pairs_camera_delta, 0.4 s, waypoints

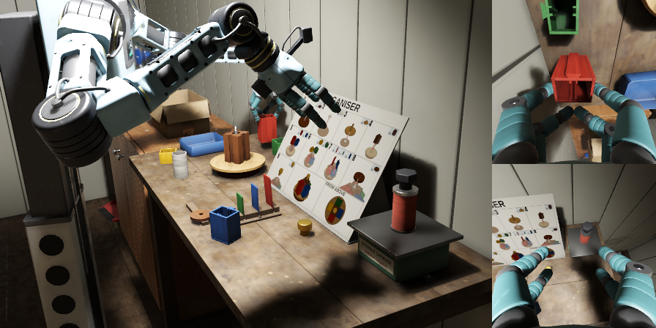R 130 -101 947, 69 58 43, 29 32 -90, 69, tips 19 -42 131, 19 43 131, -19 42 131, -19 -42 131. L 64 -170 1759, -3 82 57, -95 15 -27, 48, tips 19 31 131, 19 -33 131, -19 -8 126, -19 8 126. Base. Camera 567, -5 -94 -34

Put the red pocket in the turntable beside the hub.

R: position x=-1 y=+0 z=-1 rotation rx=+0.1 ry=-0.4 rz=-0.4 grip=+1 thumb thumb_x=+0 thumb_y=+0 thumb_z=+0 index index_x=+0 index_y=-1 index_z=+0 middle middle_x=+0 middle_y=+0 middle_z=+0 ring ring_x=+0 ring_y=-1 ring_z=+0 | L: position x=-16 y=-58 z=-89 rotation rx=+1.6 ry=+33.4 rz=+12.6 grip=-14 thumb thumb_x=+0 thumb_y=-18 thumb_z=-4 index index_x=+0 index_y=+27 index_z=-7 middle middle_x=+0 middle_y=+1 middle_z=+0 ring ring_x=+0 ring_y=-1 ring_z=+0 | base forward=+0 left=+0 turn_left=+0.0
